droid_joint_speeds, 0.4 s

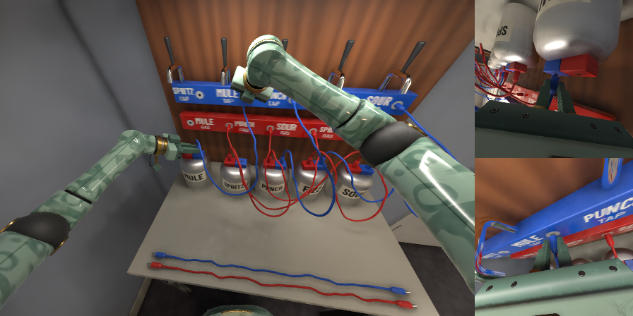R joints 87 14 -63 82 70 -97 -76, 657 -37 395, 74 14 -66, -13 -93 -34, 15. L joints 51 34 -40 75 109 -61 -34, 625 161 197, 44 -75 -50, 86 50 1, 15. Torso joints 375. Base. Camera 132 -2 616, 72 -1 -69, -2 -100 0

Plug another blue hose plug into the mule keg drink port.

[0.00, -0.06, -0.01, -0.16, -0.09, 0.13, -0.11, 1.00, -0.02, -0.06, 0.01, -0.11, 0.01, 0.01, -0.12, 1.00, -0.001, -0.001, 0.000, -0.001]
